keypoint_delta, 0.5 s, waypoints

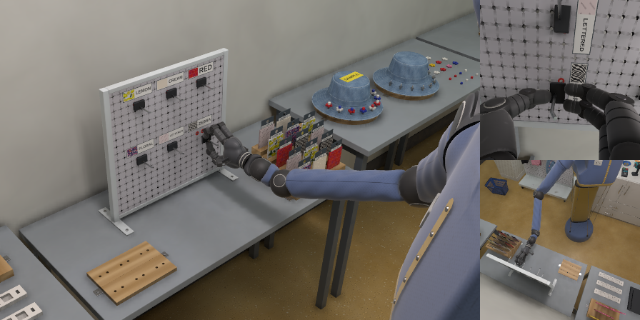R -61 1099 1778, -69 1 72, -1 -100 1, 20, tips 0 -26 160, 15 16 161, -15 16 160. Base. Camera 2076, 3 56 83, 100 -5 0

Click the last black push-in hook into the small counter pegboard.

R479498523501490500501519500t500511494i500492496m500493497 B500500500
